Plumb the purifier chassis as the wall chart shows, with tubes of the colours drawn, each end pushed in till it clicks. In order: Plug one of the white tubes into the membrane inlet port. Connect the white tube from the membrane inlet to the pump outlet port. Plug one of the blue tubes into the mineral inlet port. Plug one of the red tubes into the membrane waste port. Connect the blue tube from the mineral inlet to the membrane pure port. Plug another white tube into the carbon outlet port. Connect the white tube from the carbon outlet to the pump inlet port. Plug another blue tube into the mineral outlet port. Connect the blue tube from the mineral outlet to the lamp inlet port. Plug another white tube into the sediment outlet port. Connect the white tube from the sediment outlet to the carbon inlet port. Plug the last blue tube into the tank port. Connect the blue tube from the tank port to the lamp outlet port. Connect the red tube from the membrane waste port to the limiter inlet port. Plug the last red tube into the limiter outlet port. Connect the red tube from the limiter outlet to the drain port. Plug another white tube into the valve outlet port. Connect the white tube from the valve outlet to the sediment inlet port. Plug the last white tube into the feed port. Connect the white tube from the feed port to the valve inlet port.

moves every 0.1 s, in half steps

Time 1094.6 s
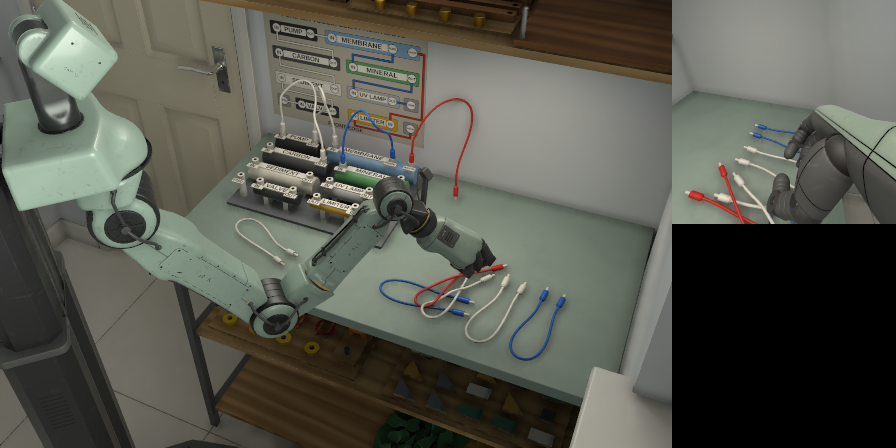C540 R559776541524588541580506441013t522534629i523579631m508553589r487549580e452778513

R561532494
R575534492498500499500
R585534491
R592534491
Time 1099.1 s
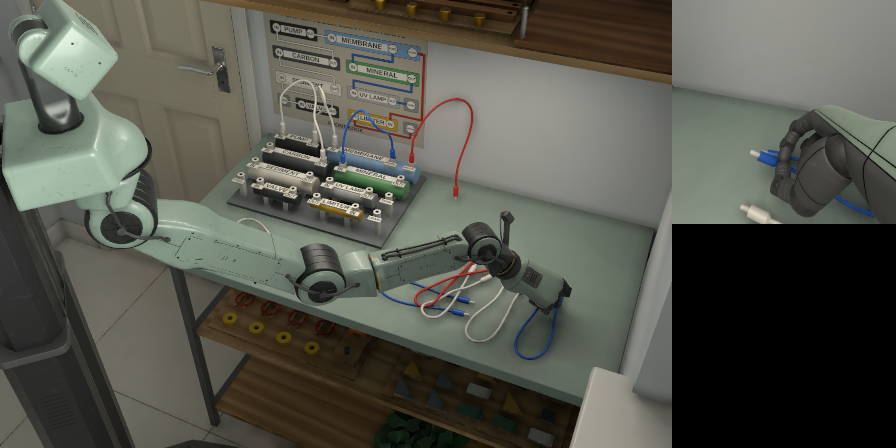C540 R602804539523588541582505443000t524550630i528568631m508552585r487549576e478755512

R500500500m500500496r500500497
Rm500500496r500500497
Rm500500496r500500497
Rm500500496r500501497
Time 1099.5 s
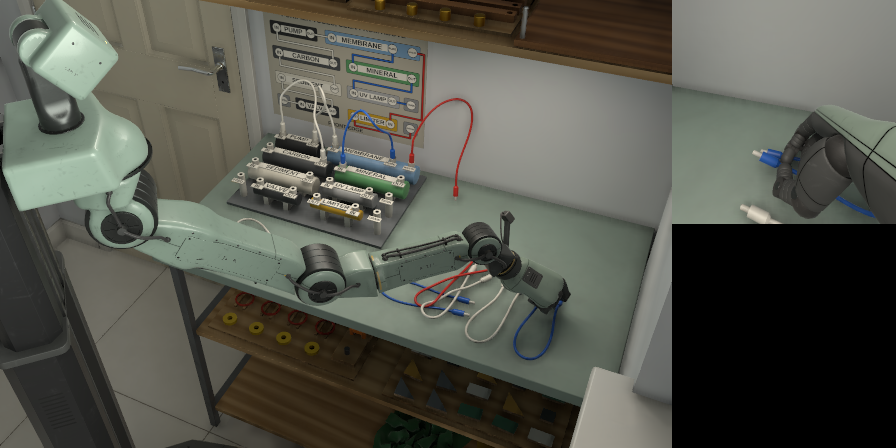C540 R602804539523588541582505444000t523549630i525568631m508552580r487549572e478755512

R500492500m500500496r500501497
R497476501m500501497r500501497
R495456502496498499500r500501497
R490440505492492499500m500501499r500501498
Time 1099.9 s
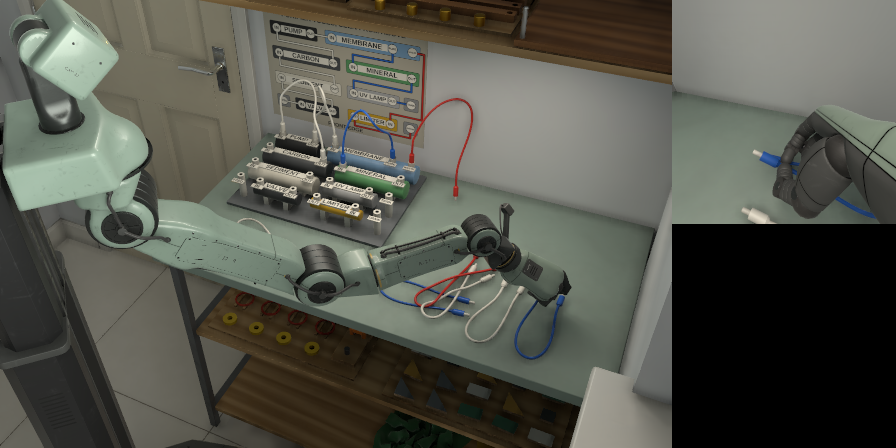C540 R602797539523589540583504444000t523549630i525568631m508553576r487550568e477755513

R482428509486488497500t502514491i502487492r500502499
R472418514482484496500t502517490i503485491
R460414518478480497500t503519488i504483489
R450414521474478495500t503521486i504481487
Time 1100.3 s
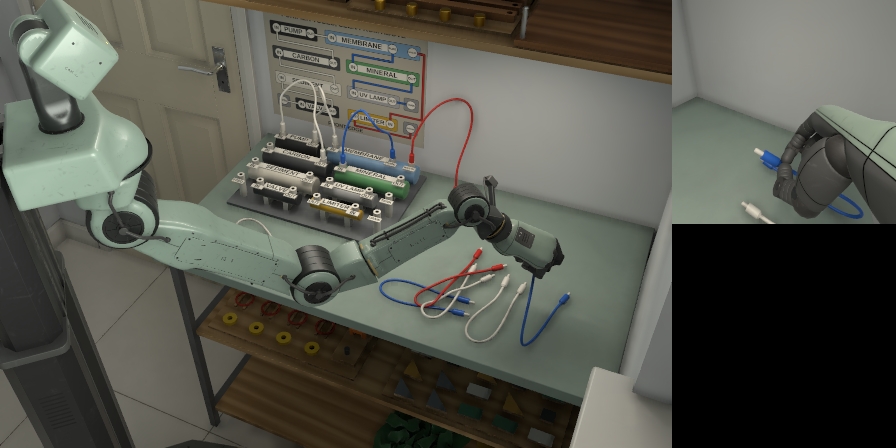C540 R595779542522593529589493456000t522550630i524568631m508554576r487552568e475757515

R442418527472476495500t504523484i505479485
R437424529472476497500t504525483i505477484
R434428532472476497500
R429432533472476495500t504525482
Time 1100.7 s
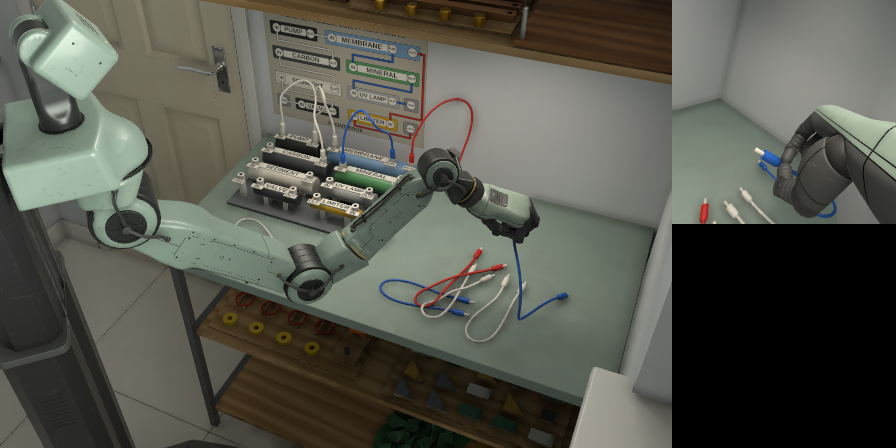C540 R580763548522597513595481475000t523550630i525568632m508554576r487552568e470761520

R425438533472478495500t504524483
R424440535470478494500t504523484i505478485
R422446537470478496500
R419450538470478496500r500499500
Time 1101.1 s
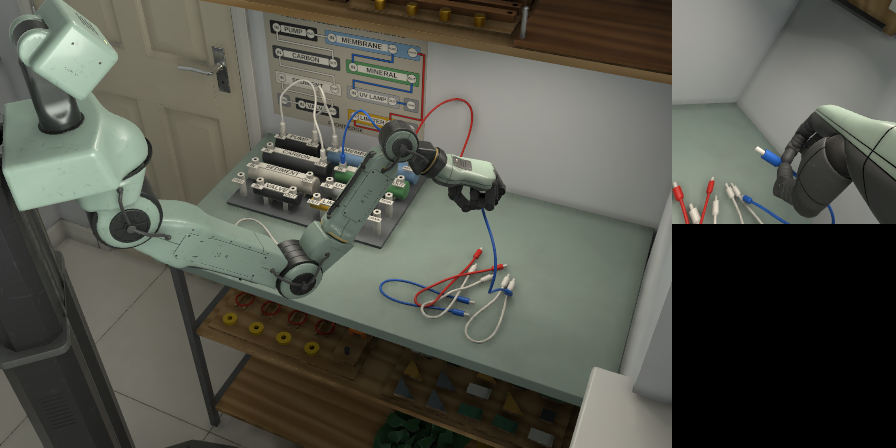C540 R564750554527596496596473495000t522550630i524568632m508554576r487552568e465764527

R419450540470478494500t504524483i505477484
R416452541470478494500
R414456540470478494500t504521485i505479486
R414458540470480494500t503519487i504482488m500500501r500500501
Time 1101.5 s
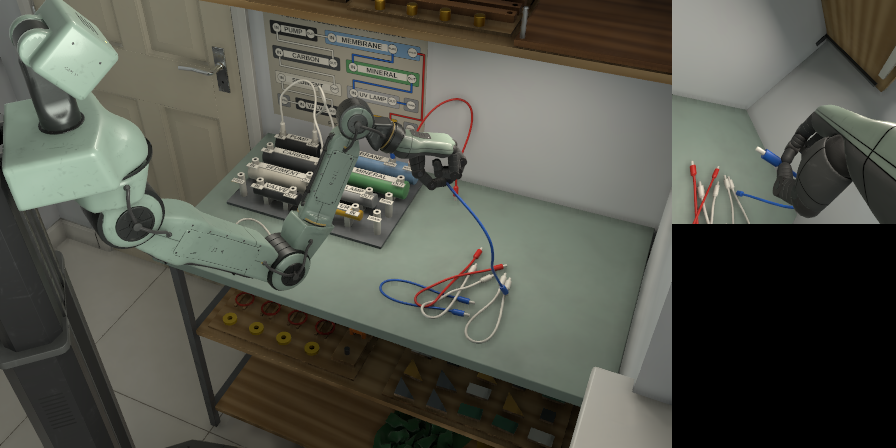C540 R546740562535592480593468518000t523550630i524568632m508554576r487551568e458766535

R414460542468480493500t502516490i503484491m500500502r500500502
R411462543468480493500t502514491i503487492m500500503r500499502
R411464543468480493500t501511494i502489494m500499503r500499502
R410466545469480491500t500508495i500492495m500499503r500499503
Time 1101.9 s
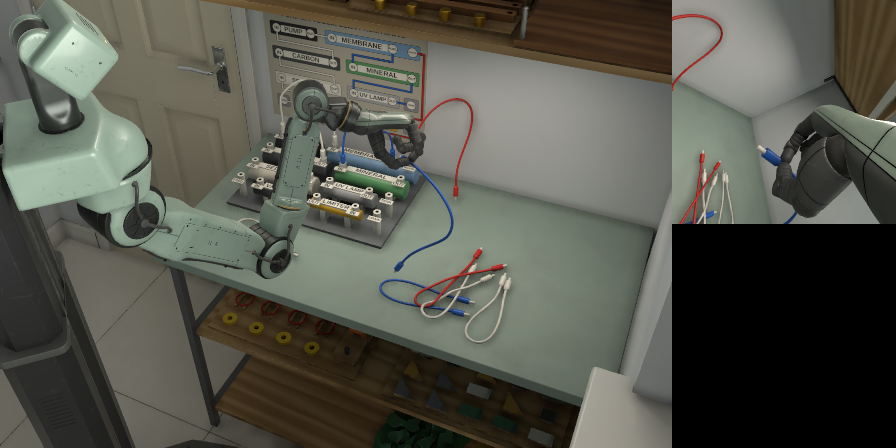C540 R527731571545583466587469539000t523550630i525568632m508553580r487550570e449767545

R410468545469480491500t500507496i500493496m500499503r500499503
R410472545469480491500m500500503r500499503
R410474545469482491500t501508495i502492495
R410478547470482490500t501509495i502491495
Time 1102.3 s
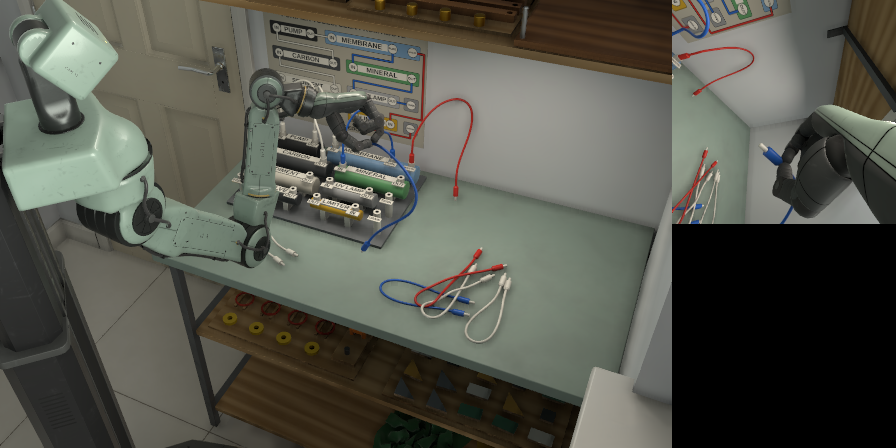C540 R507724581557570457577473558000t523550630i525569632m508553583r487549574e436767554

R412482548470482490500
R414486547470482490500t501510494i502490494
R415488549470480488500
R415492549470480488500t501511494i502489494
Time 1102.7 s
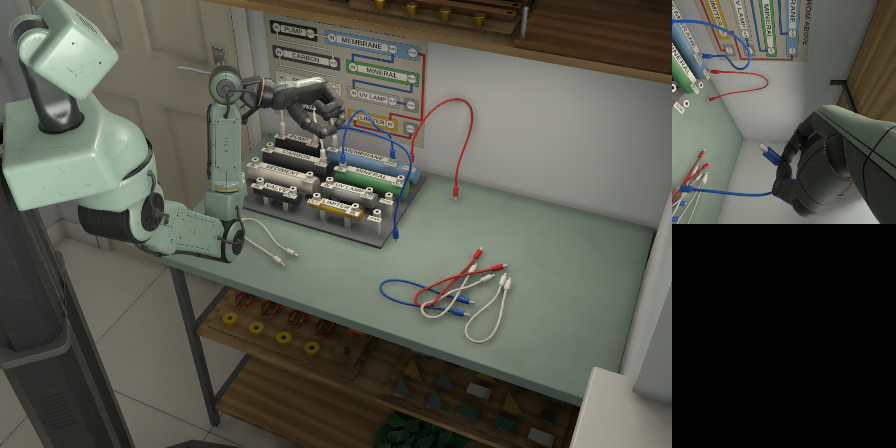C540 R489721591569554452565481573000t523550630i525568632m508553583r487549574e421769560

R417500550470482490500t501512493
R419508551472482488500i502488493m500500499r500500499
R424518550472480488500t500513492
R431528548474480491500t500513492i501487492r500501499
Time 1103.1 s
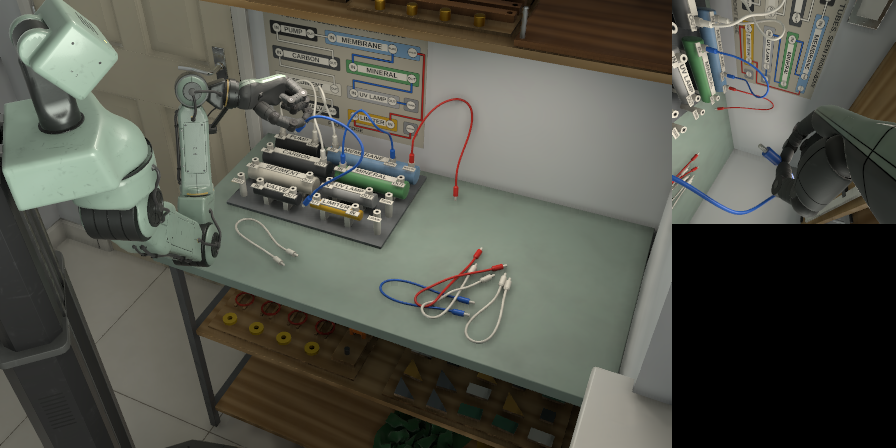C540 R472723602580537453552493585000t524550630i527568632m508553582r487549573e407772560

R441536541479484493500t500514492i500486492
R459542533487490495500t500514491m500500499
R475544523492494497500t502515491i503485491r500500499
R487538513
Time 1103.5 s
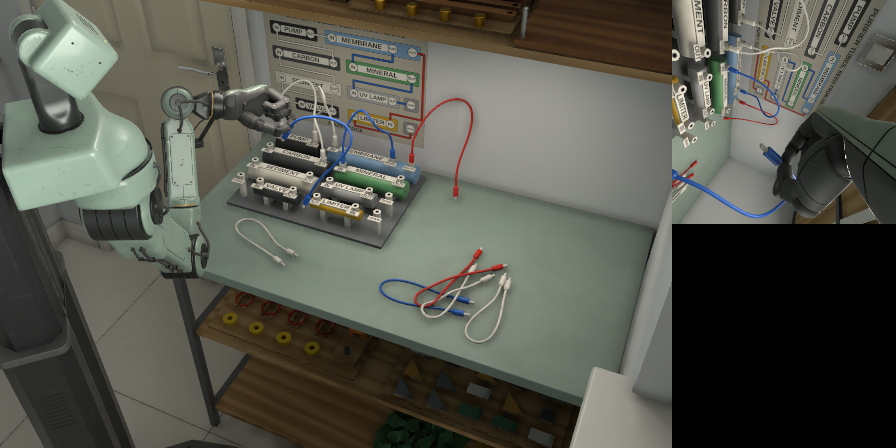C540 R464731609585530456546500589000t523550630i524569632m508553581r487550572e401777554

R494526504t502516490i503484490m500500499
hold
Rt501517489i502483489
Rm500500499r500500499
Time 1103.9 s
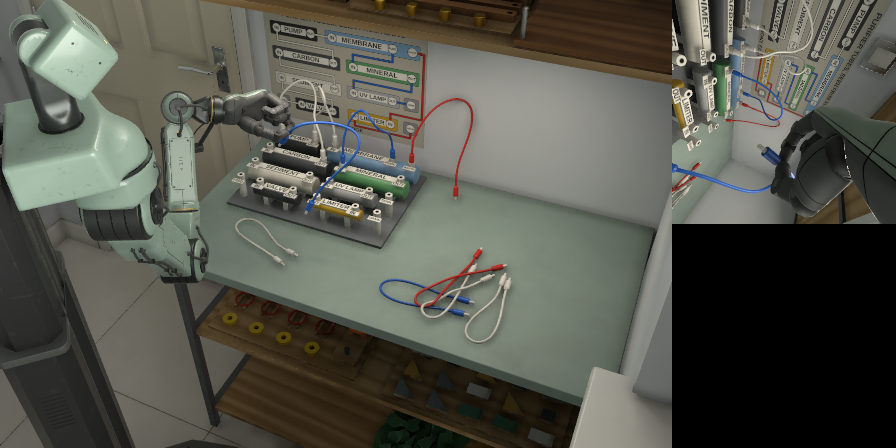C540 R463734609585530456546500589000t524550630i526568632m508553580r487550572e400778552

Rt500518488i500483489
Ri504482489r500501499
Rt503519487i504481488
Rm500500499
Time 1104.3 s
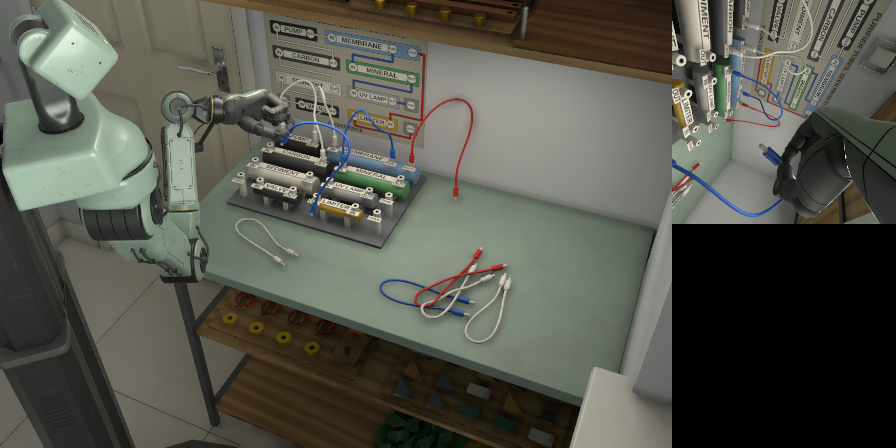C540 R464734609585530456546500589000t523550630i525568632m508553580r487551570e400778552

Rt503520486i504480487r500500499
Ri504480487m500501499
Rt503521486
Rt503521485i504479486m500500499
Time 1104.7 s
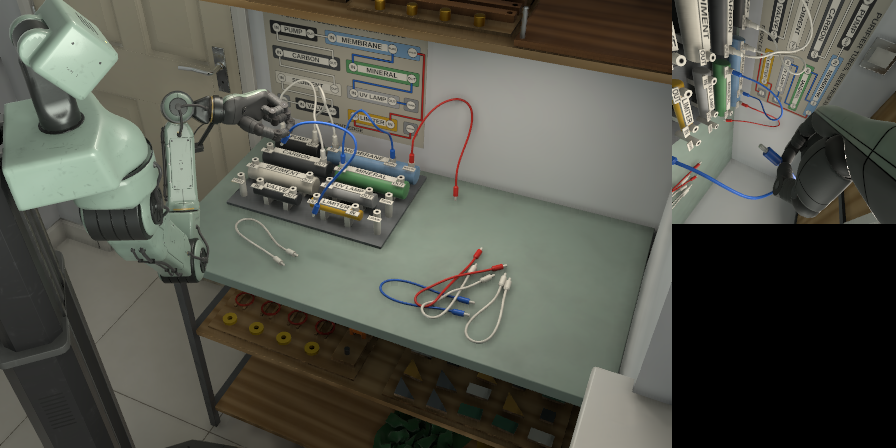C540 R464734609585530456546500589000t523550630i524568632m508554578r487551570e400778552

Rt503522485m500500499
Rt504522484i505478485r500501499
Rt504523484
Rt504523483i505477484m500500499
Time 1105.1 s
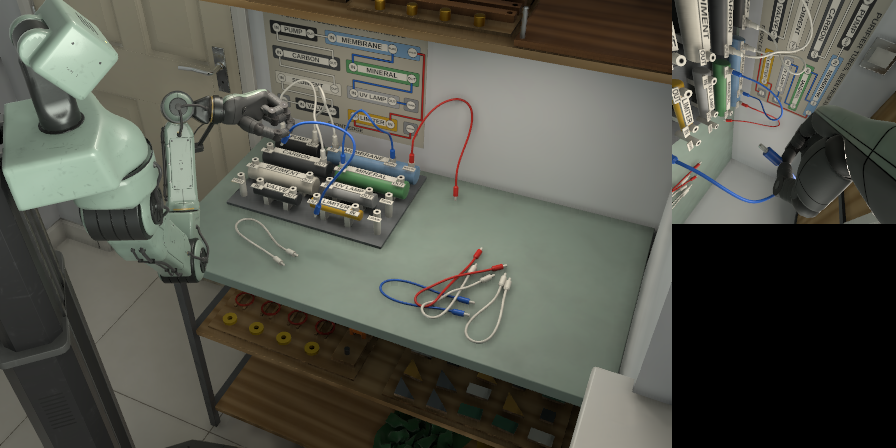C540 R464734609585530456546500589000t523550630i524568632m508554577r487552569e400778552

Rt504524483
Ri505476483r500500499
Rt504525482
Ri505476483m500501499
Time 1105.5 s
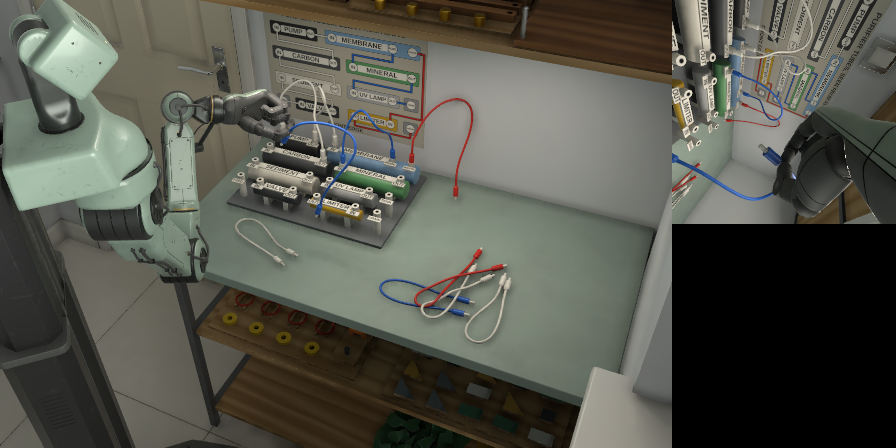C540 R464734609585530456546500589000t523550630i525568632m508554577r487552568e400778552

hold
hold
hold
hold
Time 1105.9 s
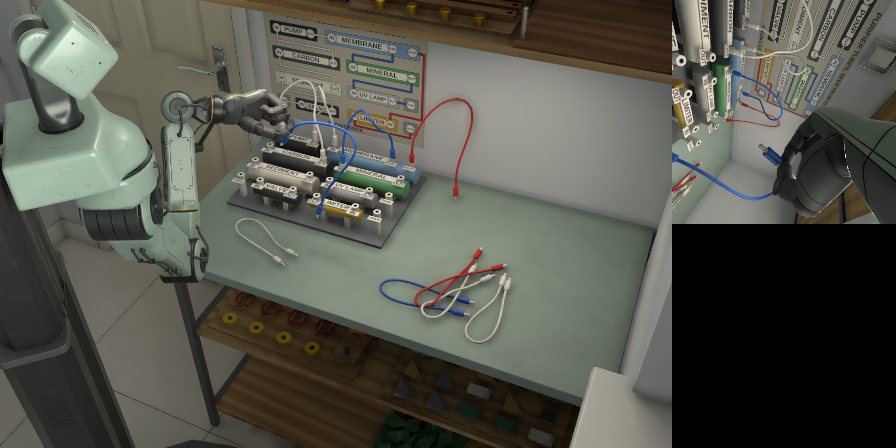C540 R464734609585530456546500589000t523550630i525568632m508554576r487552568e400778552

hold
hold
R508498507
R514498515
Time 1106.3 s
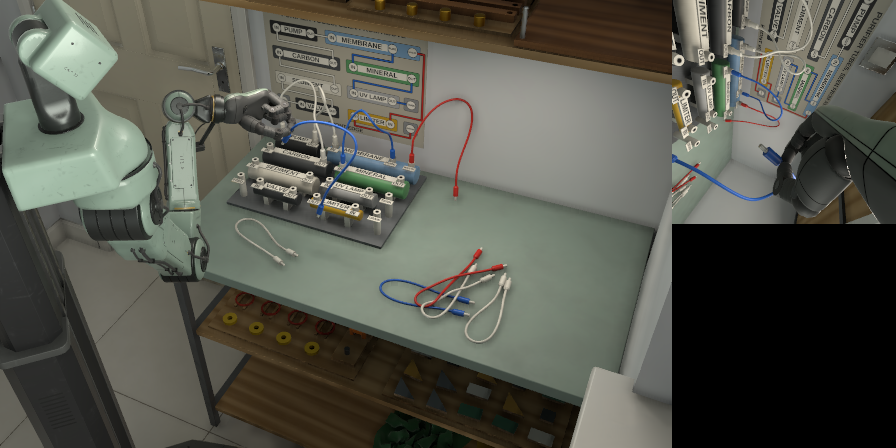C540 R465733610585530456546500589000t523550630i525568632m508554576r487552568e400778553

R514512515
R511528512
R507542504
R502552501
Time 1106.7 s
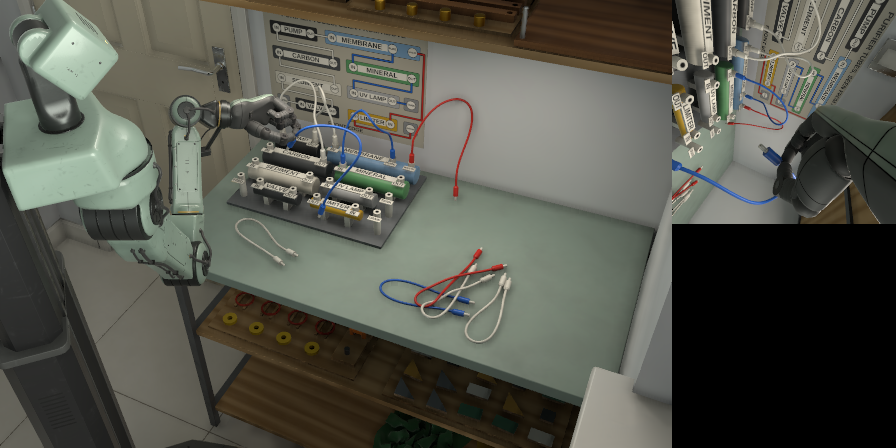C540 R467740612585530456546500589000t523550630i525568632m508554576r487552568e401779551

R500564500
R501570503500498500500
R504574506497494497500
R511570512494488494500
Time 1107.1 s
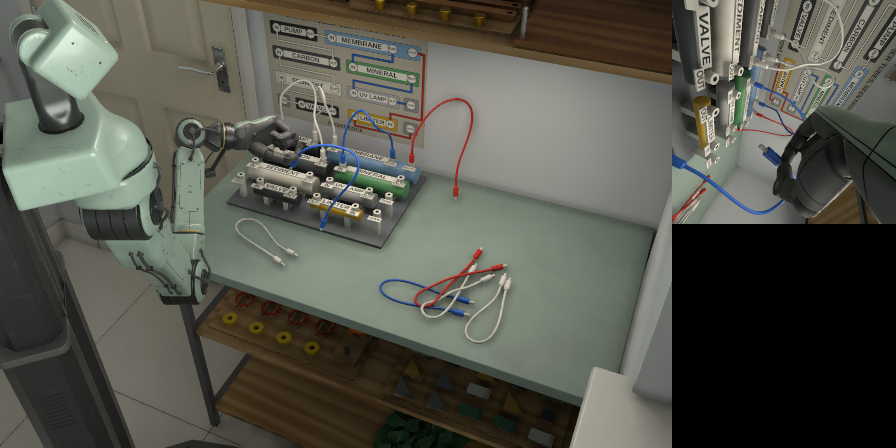C540 R467756614586528458543501590000t523550630i525568632m508554576r487552568e401784542

R523560525491484490500
R534548537491484489500
R539538545491484489500
R543534548492486491500
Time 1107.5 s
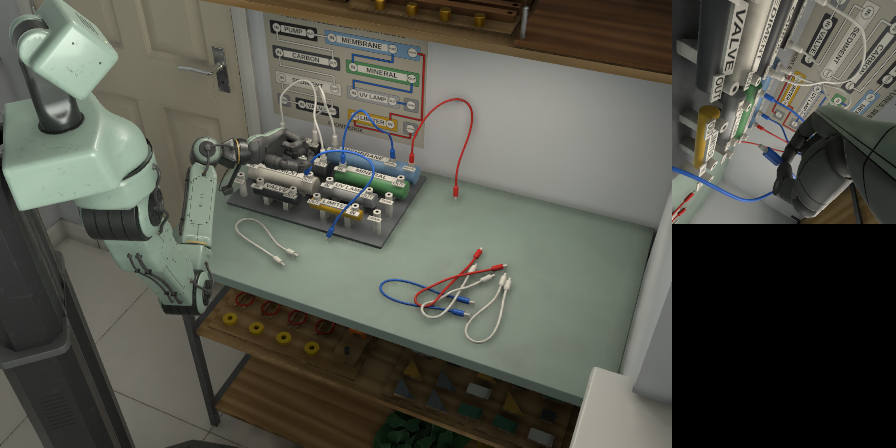C540 R475766622592518466534504594000t523551630i525568632m508554576r487552568e403787536

R544530551494488494500
R544528549496490494500
R543524547498492495500
R538524543499494497500
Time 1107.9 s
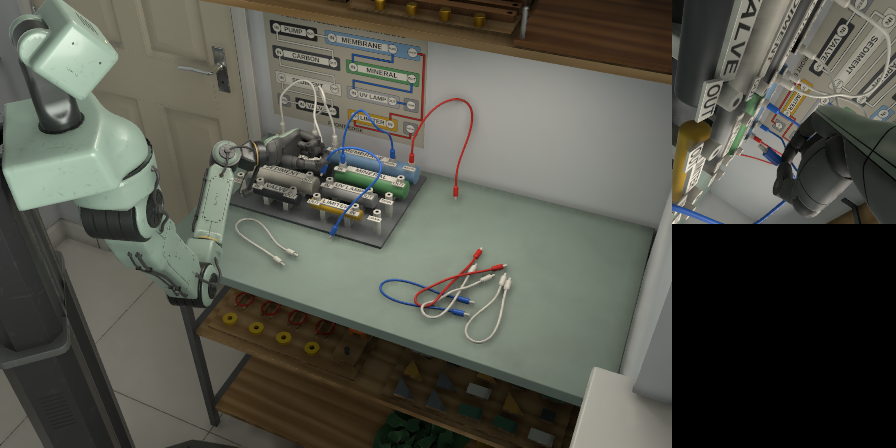C540 R485772633595513471529506596000t523551630i525568632m508554576r487552568e406785540

R532520536
R526518530
R519512524
R514508515
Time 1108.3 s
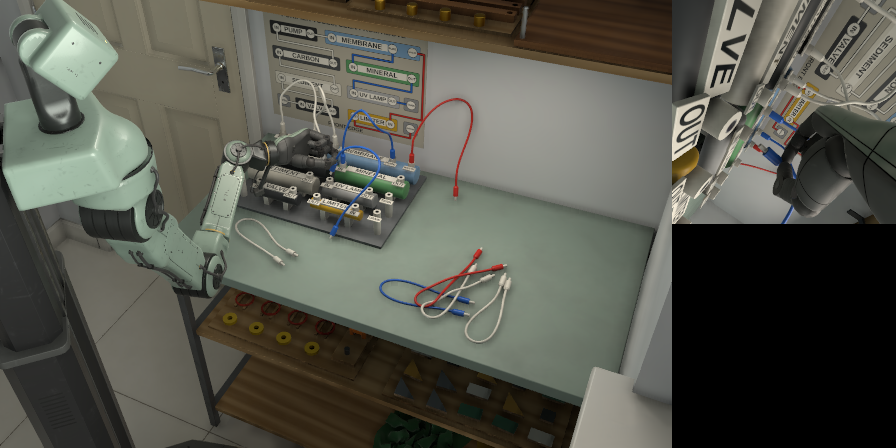C540 R490776639595513471528506596000t523551630i525568632m508554576r487552568e409782545

R508504507
hold
hold
hold
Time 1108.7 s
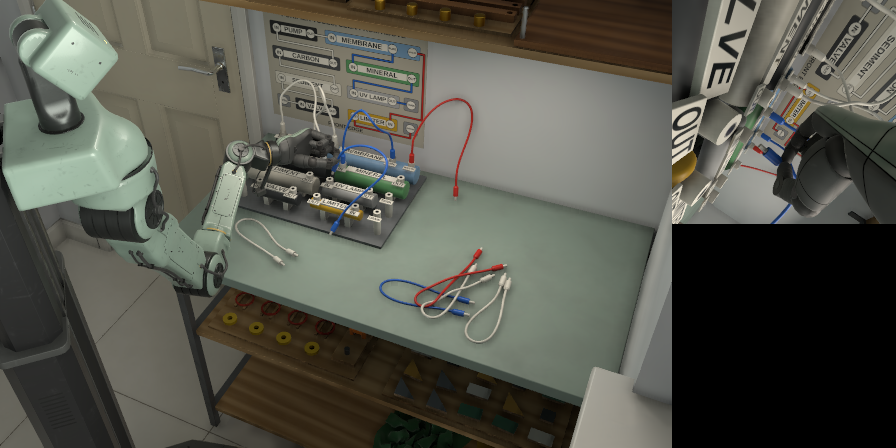C540 R491776640595513472528506596000t523551630i525568632m508554576r487552568e409782545

hold
hold
R500500500
hold
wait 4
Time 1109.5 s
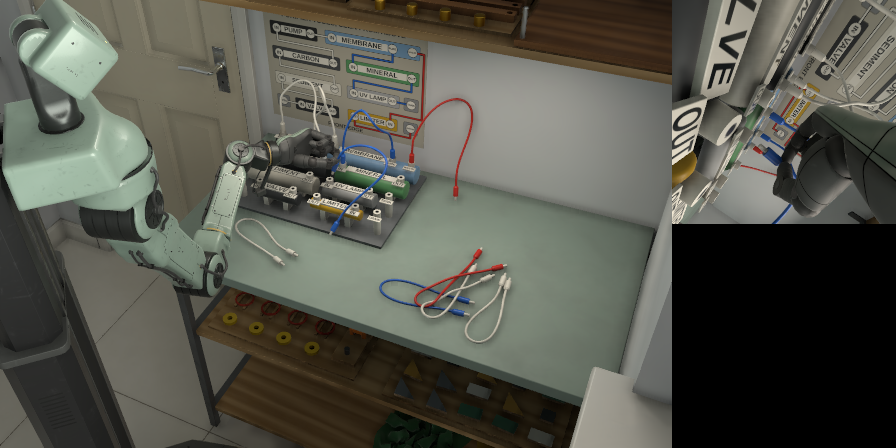C540 R491776640595513472528506596000t523551630i525568632m508554576r487552568e409782545

R500508500500498506500
R500514500499496510500
R500514500
R500512500
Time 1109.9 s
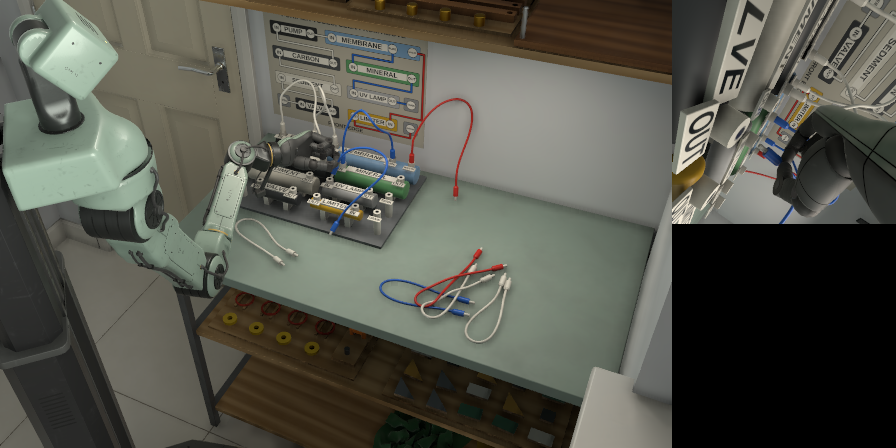C540 R491779640595517473526508596000t523551630i525568632m508554576r487552568e410782545

R500510500
R500508500
R500506500
R498508499
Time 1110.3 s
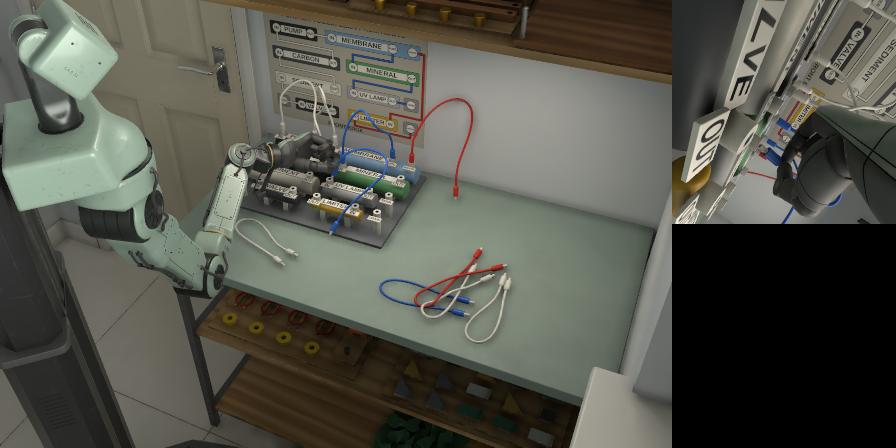C540 R491780640595517473526507596000t523551630i524568632m508554576r487552568e410782545

R494508498501500490500
R488506498503500480500
R484506499502500475500
R485506499501500477500
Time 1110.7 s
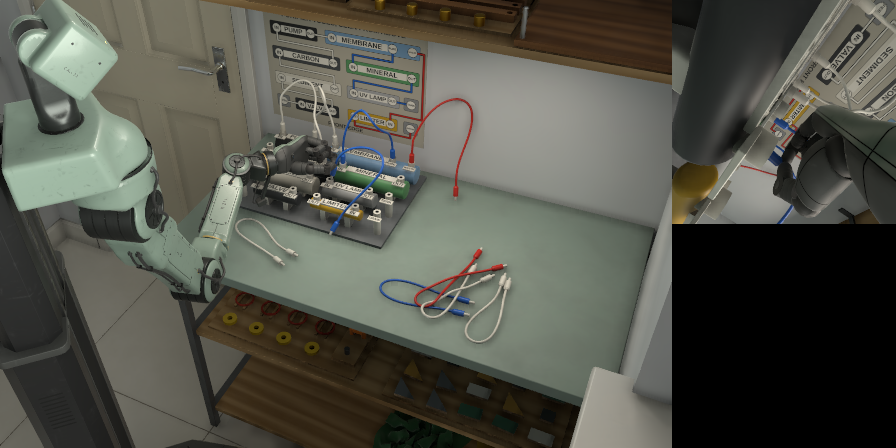C540 R489779639596504473527501596000t523551630i524568632m508554576r487552568e408783543

R489506501504504493500
R491504501509508511500
R493504502512510521500
R495504502512510521500
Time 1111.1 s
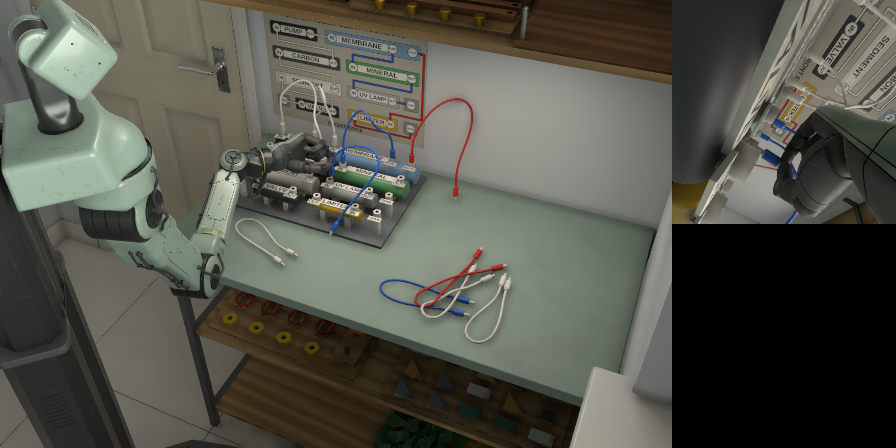C540 R487779639594514469532497595000t522551630i524568632m508554576r487552568e408782545

R496504501512510521500
R498504499511510523500t504524483i505477484
R498504499511510523500i505476484
R497504501511512523500t504525482i505476483
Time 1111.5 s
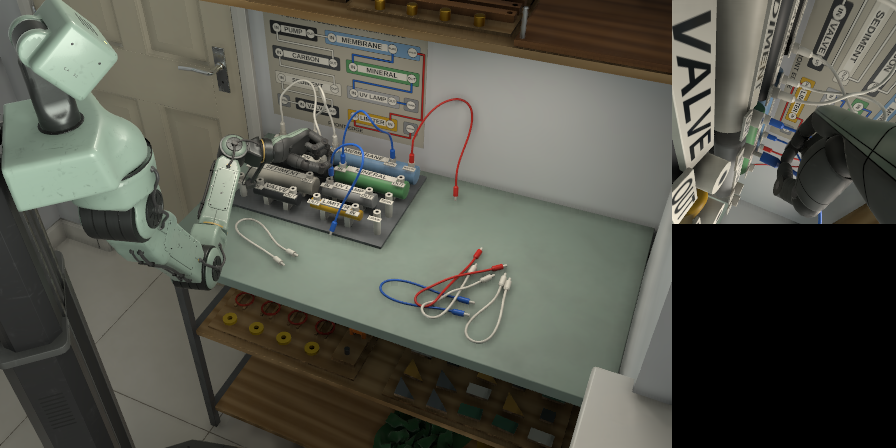C540 R486779639588531464540494592000t522551630i524568632m508554576r487552568e408780549

R497506501511512523500
R498506499512510521500
hold
R500508500501502504500
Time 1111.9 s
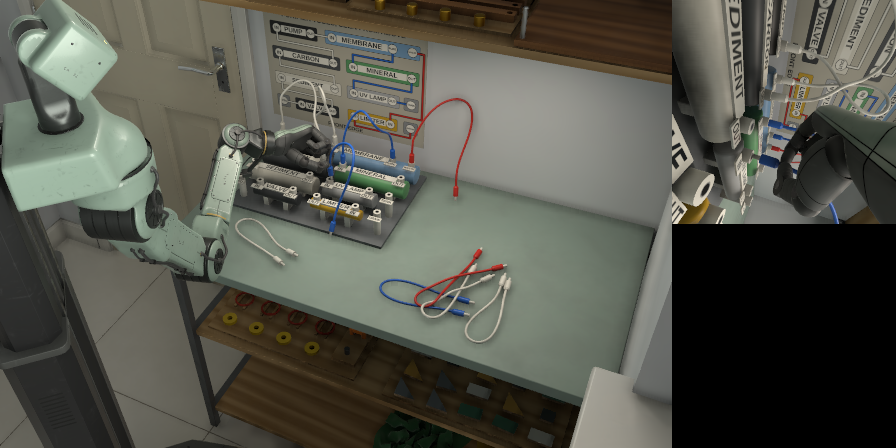C540 R485779639582543462545492589000t523551630i525568632m508554576r487552568e410777552

hold
hold
hold
R501504498
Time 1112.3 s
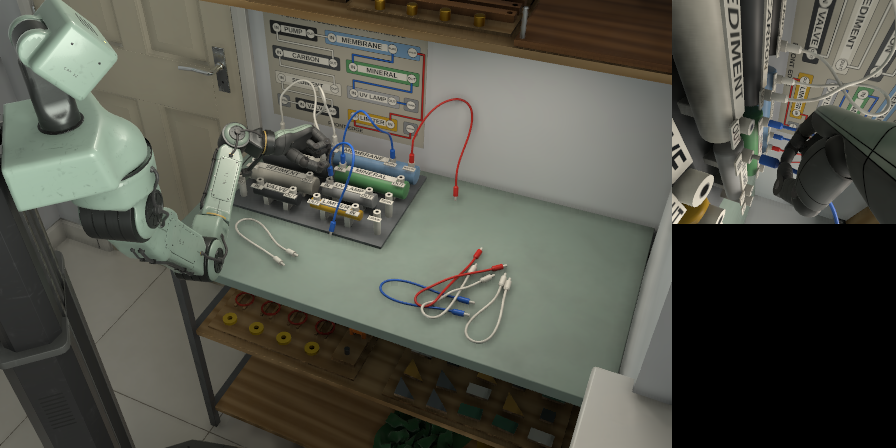C540 R485779639582543462546493589000t523551630i525568632m508554576r487552568e410777553

R499502497
Rt504525482
R498502499
R496502499
